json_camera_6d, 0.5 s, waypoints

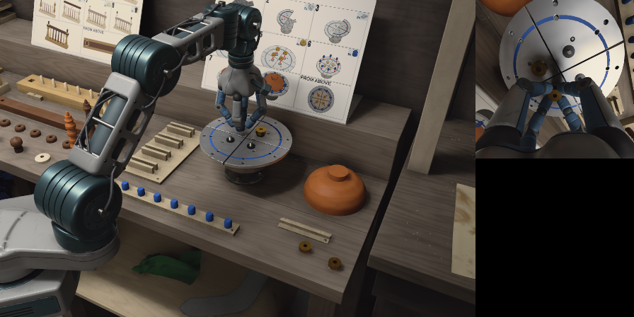R 8 -94 1212, 0 80 60, -98 -11 14, 19, tips 0 -19 157, 19 0 157, 0 20 157, -20 0 157. Base. Camera 786, 0 -80 -60
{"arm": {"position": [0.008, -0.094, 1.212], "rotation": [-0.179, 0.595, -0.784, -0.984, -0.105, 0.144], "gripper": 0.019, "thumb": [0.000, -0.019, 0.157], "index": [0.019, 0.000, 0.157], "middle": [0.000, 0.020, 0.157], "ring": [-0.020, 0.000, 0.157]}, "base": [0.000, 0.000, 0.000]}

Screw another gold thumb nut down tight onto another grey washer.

{"arm": {"position": [0.008, -0.091, 1.212], "rotation": [-0.967, 0.154, -0.205, -0.256, -0.582, 0.772], "gripper": 0.005, "thumb": [0.000, -0.006, 0.151], "index": [0.004, 0.000, 0.149], "middle": [-0.002, 0.001, 0.148], "ring": [-0.001, 0.000, 0.148]}, "base": [0.000, 0.000, 0.000]}
